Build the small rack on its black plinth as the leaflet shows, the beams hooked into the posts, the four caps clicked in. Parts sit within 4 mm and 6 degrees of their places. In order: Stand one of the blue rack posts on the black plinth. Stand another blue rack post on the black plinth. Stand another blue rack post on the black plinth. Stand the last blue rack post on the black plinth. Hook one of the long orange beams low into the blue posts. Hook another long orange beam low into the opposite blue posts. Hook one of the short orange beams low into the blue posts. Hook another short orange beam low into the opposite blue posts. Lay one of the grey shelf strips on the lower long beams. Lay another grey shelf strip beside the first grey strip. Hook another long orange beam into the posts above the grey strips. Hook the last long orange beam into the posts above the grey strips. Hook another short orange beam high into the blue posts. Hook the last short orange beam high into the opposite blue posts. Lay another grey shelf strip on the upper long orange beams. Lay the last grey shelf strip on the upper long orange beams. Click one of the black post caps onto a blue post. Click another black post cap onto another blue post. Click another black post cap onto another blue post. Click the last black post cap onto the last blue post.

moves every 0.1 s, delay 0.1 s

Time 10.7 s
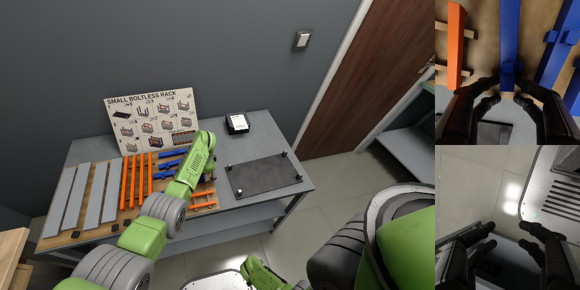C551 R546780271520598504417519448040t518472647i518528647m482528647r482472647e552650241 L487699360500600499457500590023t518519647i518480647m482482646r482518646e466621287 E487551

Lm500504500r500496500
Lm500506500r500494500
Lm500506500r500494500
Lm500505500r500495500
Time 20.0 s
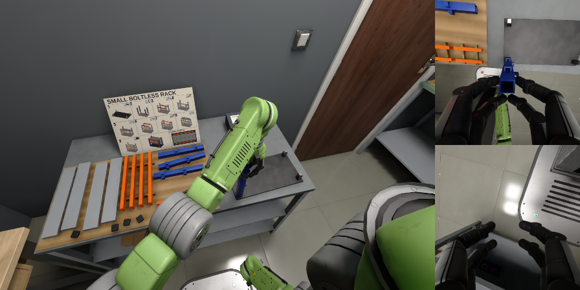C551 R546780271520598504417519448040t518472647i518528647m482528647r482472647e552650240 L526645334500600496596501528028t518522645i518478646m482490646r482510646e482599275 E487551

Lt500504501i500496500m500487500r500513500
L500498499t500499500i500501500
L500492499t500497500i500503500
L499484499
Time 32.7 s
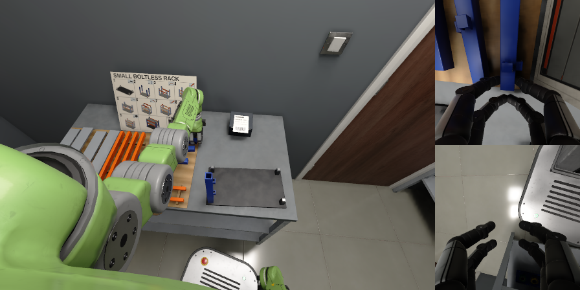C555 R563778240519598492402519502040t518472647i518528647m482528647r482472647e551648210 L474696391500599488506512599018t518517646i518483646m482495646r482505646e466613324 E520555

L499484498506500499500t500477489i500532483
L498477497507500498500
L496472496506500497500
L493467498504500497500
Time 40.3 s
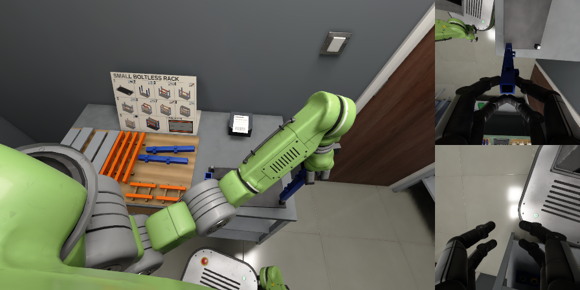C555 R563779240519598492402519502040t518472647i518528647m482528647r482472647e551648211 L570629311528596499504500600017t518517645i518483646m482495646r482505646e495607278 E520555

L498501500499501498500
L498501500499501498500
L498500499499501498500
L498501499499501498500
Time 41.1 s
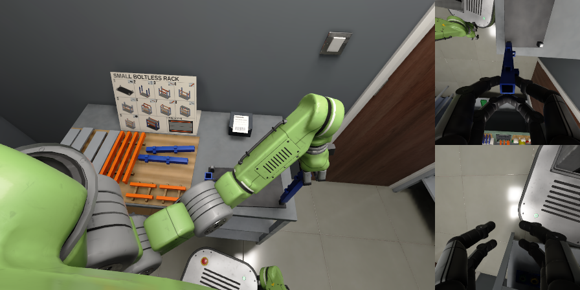C555 R563779240519598492402519502040t518472647i518528647m482528647r482472647e551648211 L570632311532595496506502600017t518517645i518483646m482495646r482505646e493611279 E520555

L498506499
L498505499
L499502499
hold
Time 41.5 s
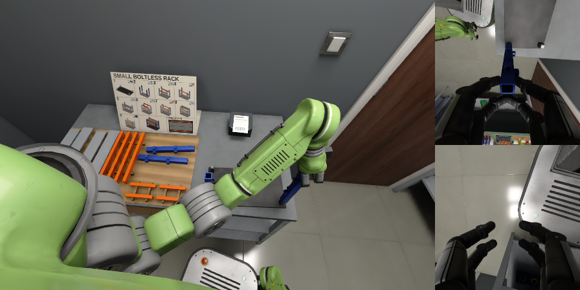C555 R563779240519598492402519502040t518472647i518528647m482528647r482472647e551648211 L570634311532595496506502600017t518517645i518483646m482495646r482505646e493612278 E520555

hold
L499505499
L498511499
L498514499
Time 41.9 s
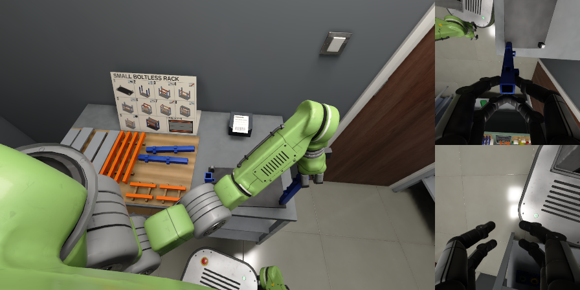C555 R563779240519598492402519502040t518472647i518528647m482528647r482472647e551648211 L570637311532595496506502600017t518517645i518483646m482495646r482505646e492614278 E520555

L499513499
L499511499
L498507499
L498503499
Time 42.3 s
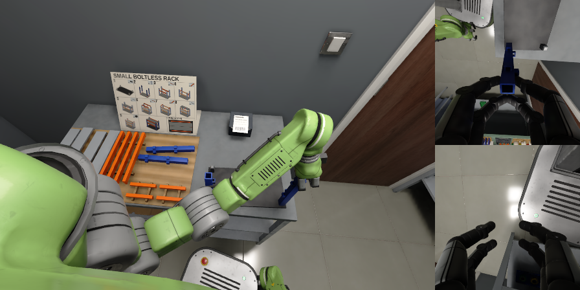C555 R563779240519598492402519502040t518472647i518528647m482528647r482472647e551648211 L570642311532595496506502600017t518516645i518483646m482495646r482505646e491617277 E520555

L499500499
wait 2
Lt500484493i500526487m500526485r500474485
Lt500494498i500510497m500509496r500491496
Lt500501500i500499500m500499500r500501500
Lt500501500m500499500r500501500
Lt500501500i500498500m500499500r500501500
Lt500502500i500498500m500498500r500502500
L499500500t500506500i500495500m500493500r500507500
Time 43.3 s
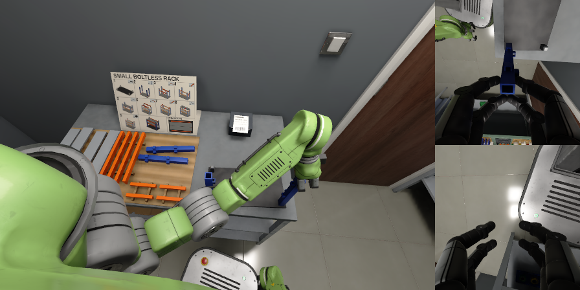C555 R563779240519598492402519502040t518472647i518528647m482528647r482472647e551648211 L570642311532595496506502600022t518519646i518480646m482492647r482507647e491617277 E520555

Lt500511500i500491500m500485500r500515500
Lt500508500i500494500m500484500r500516500
Lt500503500i500498500
L499498499t500498501
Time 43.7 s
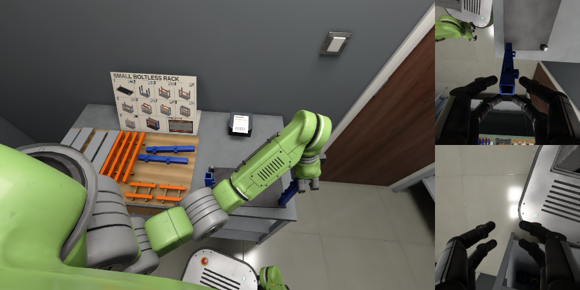C555 R563779240519598492402519502040t518472647i518528647m482528647r482472647e551648211 L570642311532595496506502600039t518529646i518473646m482479646r482521647e491617278 E520555

L499492499t500496501r500503500
L499485499t500499500i500502500m500502500r500498500
L498477501500499500500t500495500i500504500
L495475504500497501500t500494498i500508498m500509497r500490497
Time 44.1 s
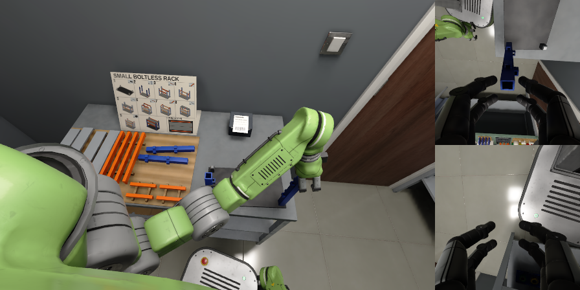C555 R563779240519598492402519502040t518472647i518528647m482528647r482472647e551648211 L570638311532595496506502600035t518526646i518475646m482476646r482524647e492614278 E520555

L487484514500490503500t500498500i500501500m500501500r500499500
L477499525499483505500t500497499i500505499m500505499r500495499e493492505
Re500500499 L468509535498477507500t500491497i500512496m500512496r500488496
L462514540498472508500t500499500i500502500m500502500r500499500
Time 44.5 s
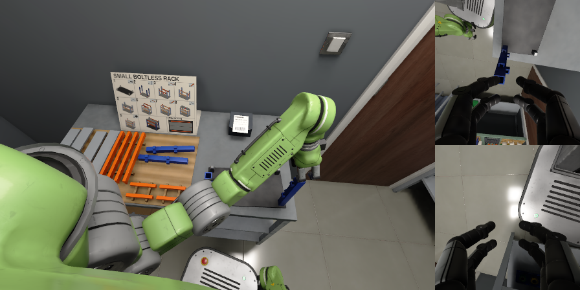C555 R562779240519598492402519502040t518472647i518528647m482528647r482472647e550649211 L563634319527596501487503599025t518521646i518480645m482481646r482519646e490611281 E520555

L457517540499469509500t500503502i500496502m500495502r500506502
L455516539500469509500r500510503
L454516536500468508500
L452516534500468508500t500501500
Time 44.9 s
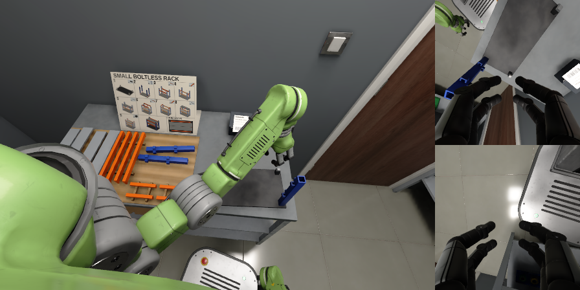C555 R563779240519598492402519502040t518472647i518528647m482528647r482472647e551648210 L544641337513599508444501583026t518522647i518479646m482480647r482521646e485612284 E520555

L449517532501467508500e487499506
L448517531502467508500e488499506
L448516529502467508500
L447516527502466508500
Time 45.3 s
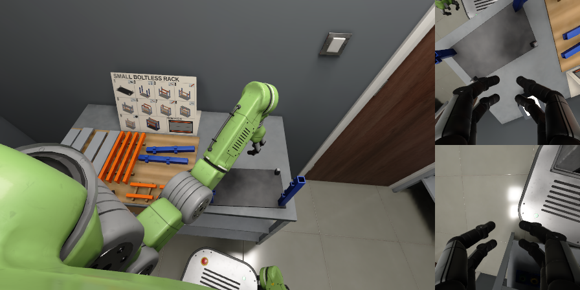C555 R563779240519598492402519502040t518472647i518528647m482528647r482472647e551649211 L522649352497599511411492546028t518522647i518479647m482478647r482522647e480614288 E520555

L446516525503466508500
L445516523505466508500
L444516521505466508500
L443516520506466508500
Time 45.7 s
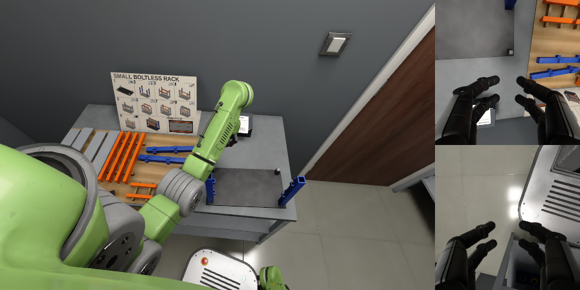C555 R563779240519598492402519502040t518472647i518528647m482528647r482472647e551648211 L498656362480598509402481495028t518522647i518479647m482478647r482522647e475617292 E520555

L443516519507466508500
L443517517507466508500
L442517515508467508500
L442517514509467508500
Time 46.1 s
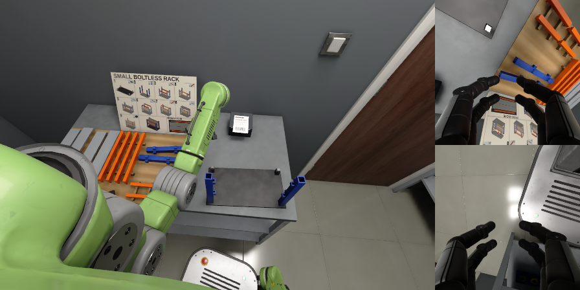C555 R563779240519598492402519502040t518472647i518528647m482528647r482472647e551648211 L473663370466594504420473446028t518522647i518479647m482478647r482522647e470622297 E520555

L442516513509467508500
L441516511510468508500
L442517510510469508500
L445516508510471508500
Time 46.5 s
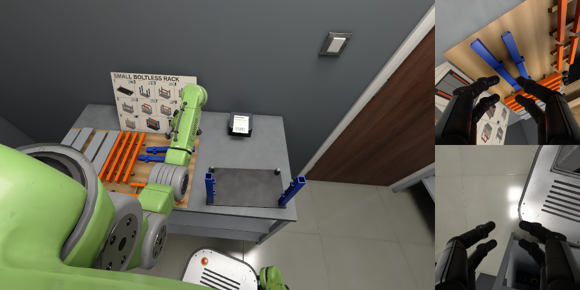C555 R563779240519598492402519502040t518472647i518528647m482528647r482472647e551648211 L447671375455589496459475412028t518522647i518479647m482478647r482522647e463626303 E520555

L450514507510475508500
L457513505509479507500
L466512502507484505500
L475512500505489504500
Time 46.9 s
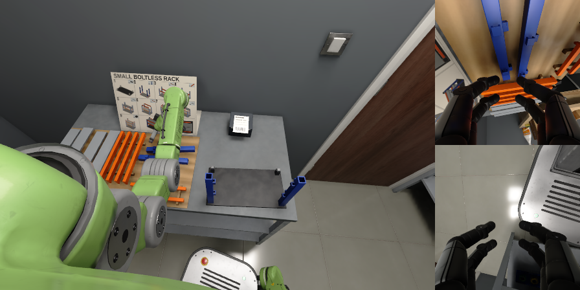C555 R563779240519598492402519502040t518472647i518528647m482528647r482472647e551648211 L426677378449585489496484401028t518522647i518478647m482478647r482522647e458627308 E520555

L484511499
L491509499501499501500
L497505499
hold
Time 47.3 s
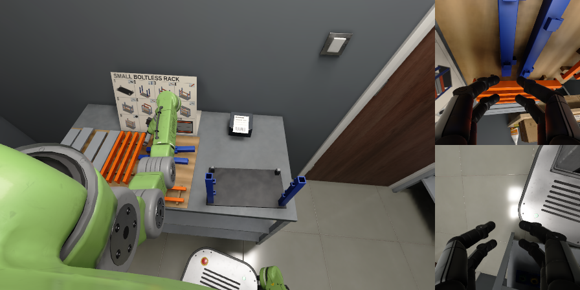C555 R563779240519598492402519502040t518472647i518528647m482528647r482472647e551648211 L419682378447584487504487401028t518522647i518478647m482478647r482522647e456627309 E520555

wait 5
L501499499
hold
hold
hold
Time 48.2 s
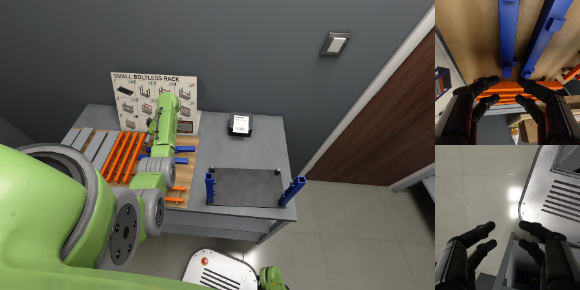C555 R563779240519598492402519502040t518472647i518528647m482528647r482472647e551648211 L420682378447584487504487401028t518522647i518478647m482478647r482522647e456627309 E520555

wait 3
L497505499
L493511498
L491515498
L490516499501500499500
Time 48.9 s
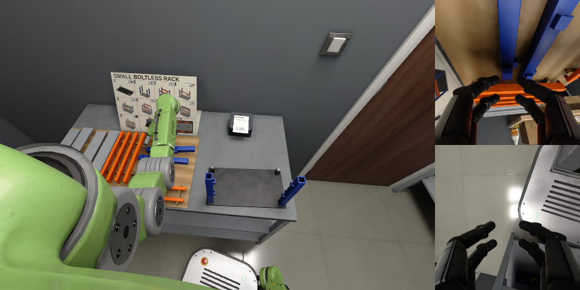C555 R563779240519598492402519502040t518472647i518528647m482528647r482472647e551648211 L417687378447584487504487401028t518522647i518478647m482478647r482522647e455628309 E520555

L491515498
L492513497
L493510497
L495508498
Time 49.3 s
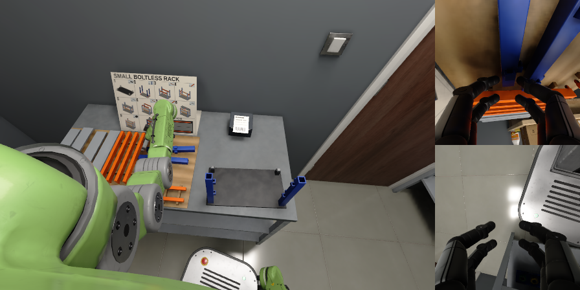C555 R563779240519598492402519502040t518472647i518528647m482528647r482472647e551648211 L413693377448584487504488401028t518522647i518478647m482478647r482522647e453629309 E520555

L497504499
hold
hold
hold
Lt500495500i500505500m500505500r500495500
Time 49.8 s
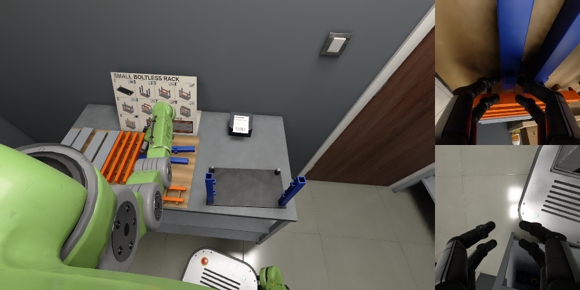C555 R563779240519598492402519502040t518472647i518528647m482528647r482472647e551648211 L412694377448584488504488401028t518522647i518478647m482478647r482522647e453629309 E520555

hold
Lt500495500i500505500m500506500r500495500
Lt500501500i500501500m500506500r500495500
Lm500506500r500495500
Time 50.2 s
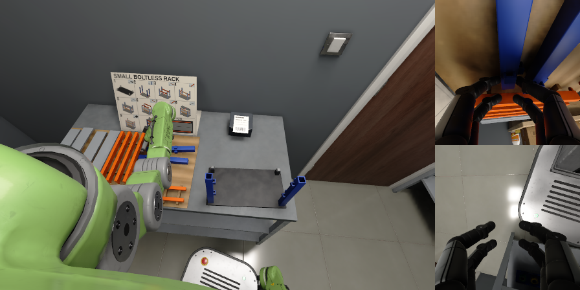C555 R563779240519598492402519502040t518472647i518528647m482528647r482472647e551648211 L412694377448584488504488401022t518519647i518481647m482484647r482517647e453629309 E520555

Lm500506500r500495500
Lm500506500r500495500
Lm500506500r500495500
Lm500506500r500495500
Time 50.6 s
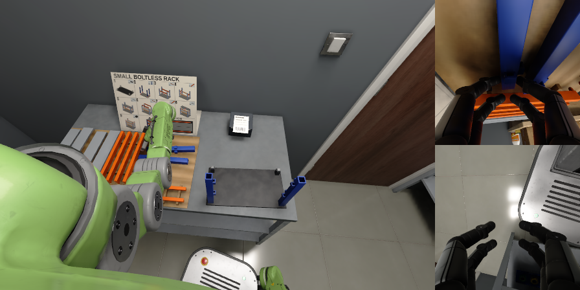C555 R563779240519598492402519502040t518472647i518528647m482528647r482472647e551648211 L412694377448584488504488401023t518520647i518481647m482491647r482511647e453629309 E520555

Lm500505500r500495500
Lr500495500
Lt500494498i500509497m500508496r500493497
Lt500484494i500523490m500521488r500480489
Lt500476489i500534482m500532478r500470479
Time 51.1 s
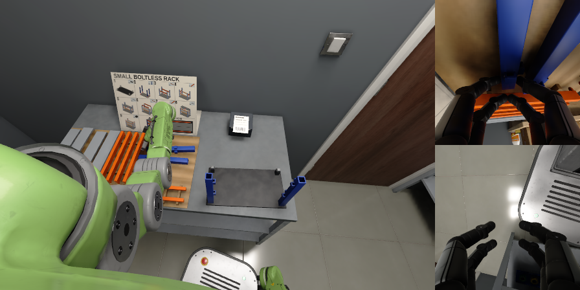C555 R563779240519598492402519502040t518472647i518528647m482528647r482472647e551648211 L412694377448584488504488401021t518519647i518483647m482495647r482507647e453629309 E520555

L501494498502500500500t500475488i500535481m500533477r500468478
L501487497505500499500
L501480497507500498500
L501476497507500497500
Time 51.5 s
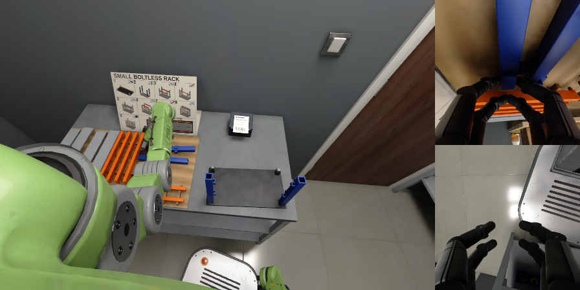C555 R563779239519598492402519502040t518472647i518528647m482528647r482472647e551648211 L413691377449586492503493400018t518518646i518484646m482496646r482505645e453632304 E520555

L503471497505500496500
L507466498504499494500
L510463499502499493500
Re500500499 L511462500501500493500e498485505
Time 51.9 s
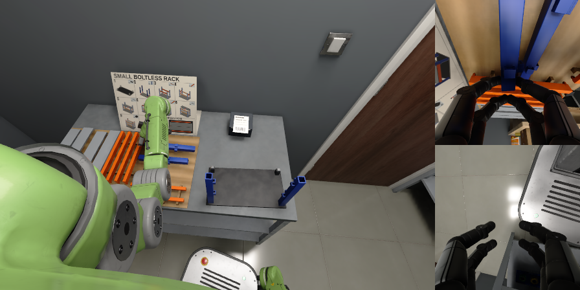C555 R563779240519598492402519502040t518472647i518528647m482528647r482472647e551648211 L415678377455589499503501400017t518517646i518484646m482496646r482505645e453631301 E520555

L511462500500500493500
L512462499499500492500
L513463499499499492500
L514463500500499492500
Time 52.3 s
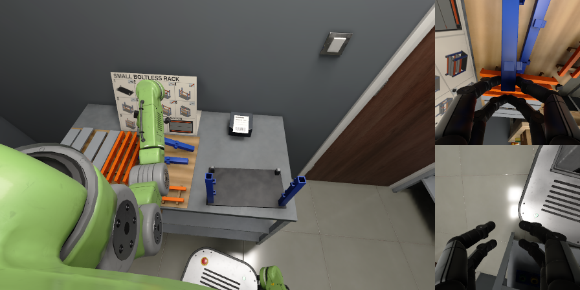C555 R563779240519598492402519502040t518472647i518528647m482528647r482472647e551649211 L420662377465594500503501400017t518518646i518484646m482496646r482505645e452624304 E520555

L515464500500500491500
Re500500499 L516465500500500491500e498470506
Re500500498 L515465499500500491500e499464503
Re500501498 L514463499500500492500e499462502
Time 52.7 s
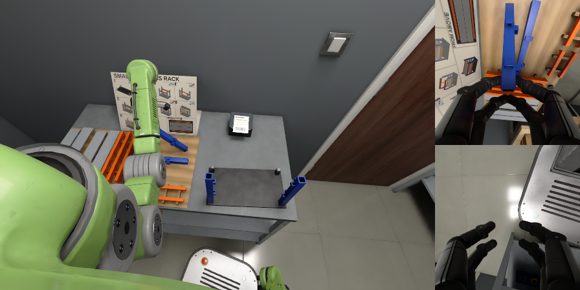C555 R563779240519598492402519502040t518472647i518528647m482528647r482472647e551649210 L427647377477597500503501400017t518517646i518485646m482496646r482505645e451612305 E520555

Re500501498 L512463499499500495500e501462502
Re501501499 L511463499e502462502
L515468502500502499500e505467501
Re500498504 L523477505500506499500e508474501
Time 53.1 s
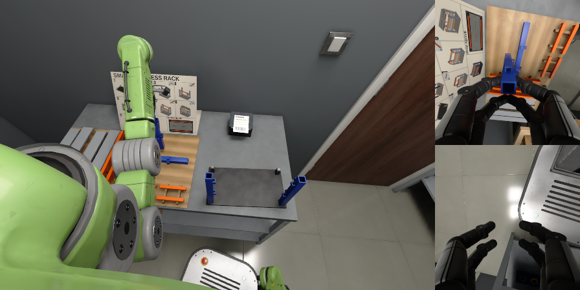C555 R563779240519598492402519502040t518472647i518528647m482528647r482472647e551648210 L433632377483598500503500400016t518517646i518485646m482496646r482505645e453596306 E520555

L531485507500510500500e512485503
L540492509500514501500e516495504
L545496510501516501500e519499504
L547498508501516500500e519497502
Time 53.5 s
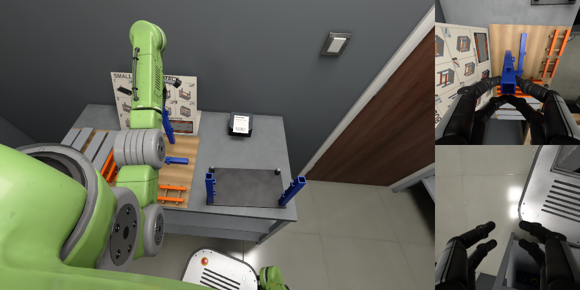C555 R563779240519598492402519502040t518472647i518528647m482528647r482472647e551649211 L447627381482598503485500401017t518518646i518484646m482496646r482505645e459593307 E520555

Re500499501 L548496506501516500500e519493501
L548495505501517500500e520496501
L548497502501517500500e520499501
L548497500501516500500e520499500
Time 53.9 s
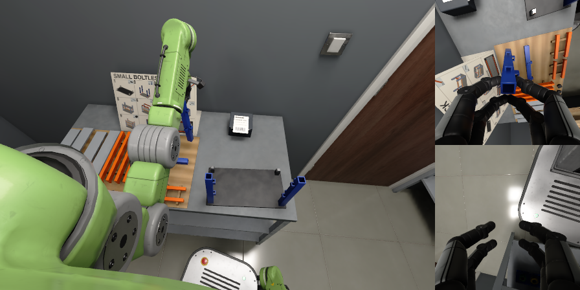C555 R563779240519598492402519502040t518472647i518528647m482528647r482472647e551649211 L468626385483598508461501408017t518518646i518484646m482496646r482505645e468591308 E520555

L549497498501516500500e520499499
L548497496501516500500e520500498
L548496494501516500500e520499498
L548497493501516500500e520499497
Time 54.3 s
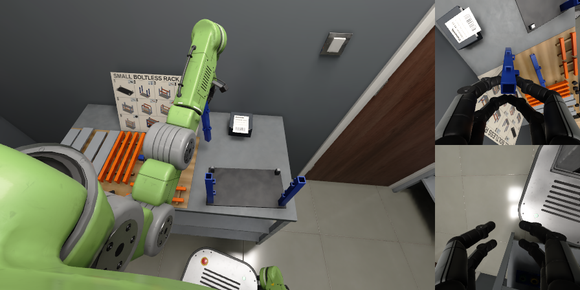C555 R563779240519598492402519502040t518472647i518528647m482528647r482472647e551649210 L490625384484598513440501420017t518518646i518484646m482496646r482505645e477590307 E520555

L547497491501516501500e520499496
L547496488501515500500e520499495
L546497486501515500500e519499494
L545497485501515500500e519499493
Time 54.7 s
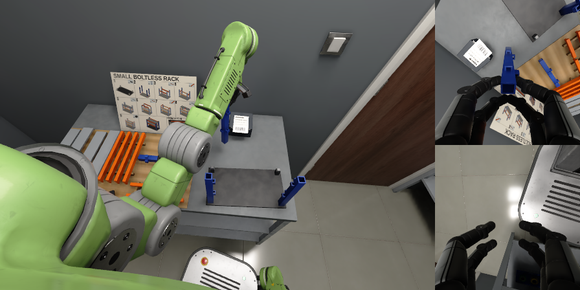C555 R563779240519598492402519502040t518472647i518528647m482528647r482472647e551649210 L511624381487597518423501436017t518518646i518484646m482496646r482505645e485590305 E520555

L545497483501515500500e519499493
L544497482501515500500e518499492
L543497480501515500500e518498491
L543496478501515500500e518498490
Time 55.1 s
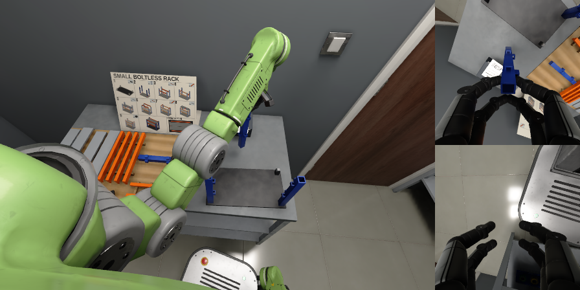C555 R563779240519598492402519502040t518472647i518528647m482528647r482472647e551649210 L531624374490597522410501456017t518518646i518484646m482496646r482505645e493589302 E520555

L542497476501515500500e517499489
L540497474501515500500e517499489
L539497473501515500500e516499488
L538497472501515500500e516498488
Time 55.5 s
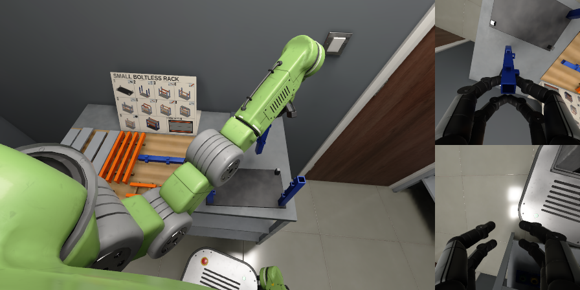C555 R562779240519598492402519502040t518472647i518528647m482528647r482472647e551649210 L549623364495597525403501477017t518518646i518484646m482496646r482505645e501588297 E520555

L534497473501513500500e514498488
L529497475501512500500e512498489
L523498479501510500500
L517498484500507500500
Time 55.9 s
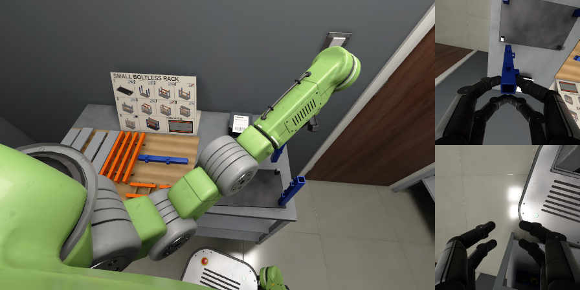C555 R562779240519598492402519502040t518472647i518528647m482528647r482472647e550649211 L564622353499596528400500497017t518518646i518484646m482496646r482505645e506587292 E520555

L511500488500505499500
L506503492500503499500
L502507495500502500500
L500508498
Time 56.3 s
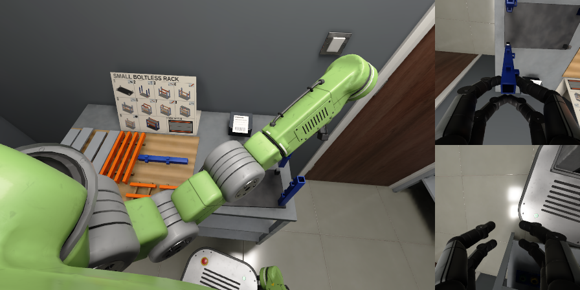C555 R562779240519598492402519502040t518472647i518528647m482528647r482472647e550649211 L569623348501596528400500503017t518518646i518484646m482496646r482505645e508589290 E520555

L499508499
L499507500
L498507499
L498507499
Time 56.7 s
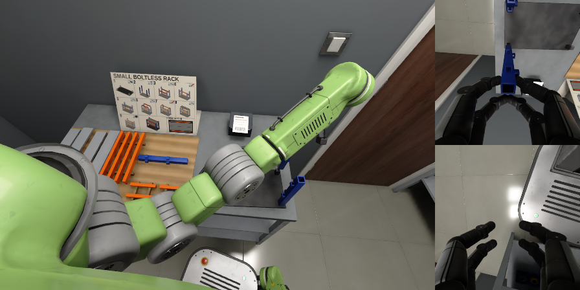C555 R562779240519598492402519502040t518472647i518528647m482528647r482472647e550649211 L570627348501596528400500504017t518518646i518484646m482496646r482505645e508591290 E520555

L498505499
hold
hold
hold
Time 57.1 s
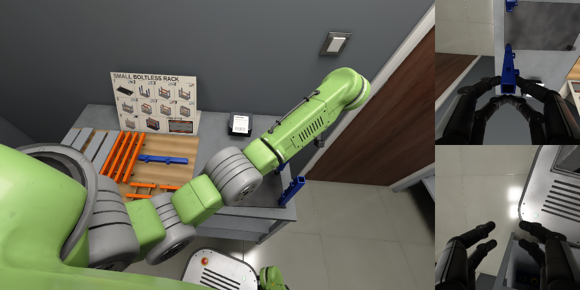C555 R562779240519598492402519502040t518472647i518528647m482528647r482472647e550649211 L570630348501596528400500504017t518518646i518484646m482496646r482505645e507592290 E520555

hold
hold
hold
L497499500
